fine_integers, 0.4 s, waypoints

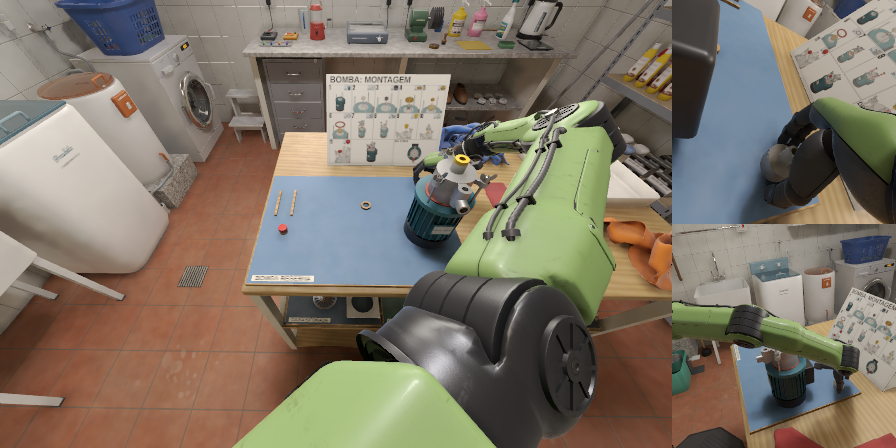R 380 -655 34, 0 0 -100, 95 30 0, 53, tips 15 13 124, 24 81 125, 6 81 125, -10 40 66. Base. Head -38 52. Camera 109 -47 563, 49 -38 -79, -62 -79 0
37986,-65475,3391,-18529,-25309,-27,5304,1510,1286,12443,2366,8056,12528,629,8124,12520,-1005,4029,6645,0,0,0,-6662,9059

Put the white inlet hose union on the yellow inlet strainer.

37995,-65490,3400,-18517,-25322,-33,3911,1518,2002,12446,2365,7261,12531,627,7322,12520,-1004,4029,6654,-1,-1,1,-6652,9058
